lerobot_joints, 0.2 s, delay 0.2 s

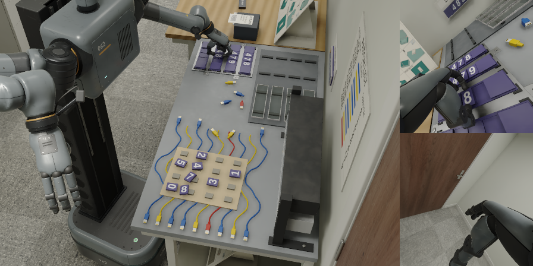R joints 82 144 -68 113 -84 76 -142, 359 -518 482, 0 0 -100, 71 -71 0, 96, tips 17 -13 122, 29 106 123, 6 107 125, -18 107 121. L joints -52 35 24 110 45 -39 5, 209 603 11, -7 0 -100, -90 -43 6, 19, tips 17 -22 108, 26 -70 109, 6 -45 63, -14 -43 57. Torso joints 731. Base. Camera 902 -932 1296, -31 61 -73, 89 45 -1
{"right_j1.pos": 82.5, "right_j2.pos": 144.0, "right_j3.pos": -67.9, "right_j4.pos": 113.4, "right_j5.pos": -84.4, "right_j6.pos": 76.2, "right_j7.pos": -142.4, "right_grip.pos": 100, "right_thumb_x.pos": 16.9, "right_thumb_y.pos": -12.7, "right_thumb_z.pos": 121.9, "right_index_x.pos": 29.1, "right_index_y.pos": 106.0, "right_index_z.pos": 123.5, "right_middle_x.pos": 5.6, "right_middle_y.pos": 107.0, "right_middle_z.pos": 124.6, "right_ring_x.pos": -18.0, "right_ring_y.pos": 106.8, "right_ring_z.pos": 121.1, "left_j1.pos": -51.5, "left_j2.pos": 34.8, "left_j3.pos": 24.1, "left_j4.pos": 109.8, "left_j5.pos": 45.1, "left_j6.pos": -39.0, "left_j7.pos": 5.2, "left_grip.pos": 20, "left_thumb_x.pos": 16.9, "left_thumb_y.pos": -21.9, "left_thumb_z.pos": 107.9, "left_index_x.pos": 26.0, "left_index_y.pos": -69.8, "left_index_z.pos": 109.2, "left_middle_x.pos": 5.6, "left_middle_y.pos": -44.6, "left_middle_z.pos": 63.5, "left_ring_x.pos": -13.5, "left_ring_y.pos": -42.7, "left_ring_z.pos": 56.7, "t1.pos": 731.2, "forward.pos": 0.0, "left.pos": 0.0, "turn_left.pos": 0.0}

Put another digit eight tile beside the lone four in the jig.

{"right_j1.pos": 82.5, "right_j2.pos": 144.0, "right_j3.pos": -68.0, "right_j4.pos": 113.4, "right_j5.pos": -84.4, "right_j6.pos": 76.2, "right_j7.pos": -142.5, "right_grip.pos": 100, "right_thumb_x.pos": 16.8, "right_thumb_y.pos": -12.7, "right_thumb_z.pos": 121.9, "right_index_x.pos": 29.1, "right_index_y.pos": 105.9, "right_index_z.pos": 123.5, "right_middle_x.pos": 5.6, "right_middle_y.pos": 107.0, "right_middle_z.pos": 124.6, "right_ring_x.pos": -18.0, "right_ring_y.pos": 106.8, "right_ring_z.pos": 121.1, "left_j1.pos": -52.7, "left_j2.pos": 35.6, "left_j3.pos": 25.0, "left_j4.pos": 112.0, "left_j5.pos": 46.0, "left_j6.pos": -40.1, "left_j7.pos": 5.3, "left_grip.pos": 24, "left_thumb_x.pos": 16.8, "left_thumb_y.pos": -19.2, "left_thumb_z.pos": 108.0, "left_index_x.pos": 26.1, "left_index_y.pos": -73.1, "left_index_z.pos": 109.3, "left_middle_x.pos": 5.6, "left_middle_y.pos": -44.6, "left_middle_z.pos": 63.4, "left_ring_x.pos": -13.5, "left_ring_y.pos": -41.5, "left_ring_z.pos": 57.3, "t1.pos": 731.2, "forward.pos": 0.0, "left.pos": 0.2, "turn_left.pos": 0.0}
